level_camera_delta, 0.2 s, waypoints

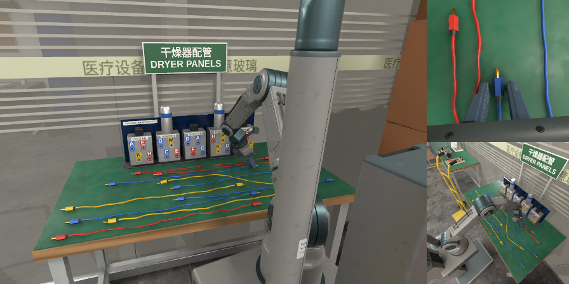R 183 518 1072, 48 86 15, 29 1 -96, 24. Camera 535, 0 36 93, 100 -1 0

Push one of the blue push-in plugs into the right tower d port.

R500500500500501500476
